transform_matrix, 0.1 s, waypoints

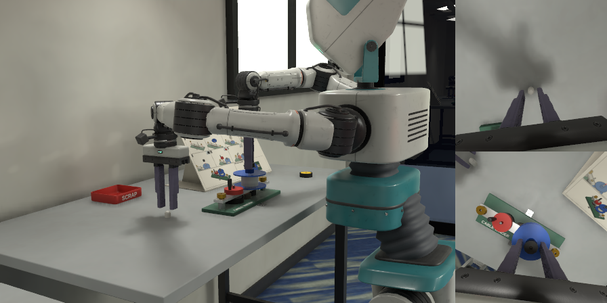R 449 -19 115, 0 0 -100, 46 -89 0, 43. L 534 269 38, 0 0 -100, 100 8 0, 32. Base. Camera -409 1271 394, 58 -80 -15, -81 -59 -2
right matrix: 0.887 0.462 0.000 0.449 0.462 -0.887 0.000 -0.019 0.000 0.001 -1.000 0.115; gripper: 0.043
left matrix: -0.084 0.996 0.003 0.534 0.996 0.084 0.003 0.269 0.003 0.003 -1.000 0.038; gripper: 0.032
base: 0.000 0.000 0.000

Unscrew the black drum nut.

right matrix: 0.986 -0.166 -0.001 0.448 -0.166 -0.986 0.000 -0.019 -0.001 0.001 -1.000 0.115
left matrix: -0.085 0.996 0.002 0.534 0.996 0.085 -0.007 0.269 -0.007 0.002 -1.000 0.038
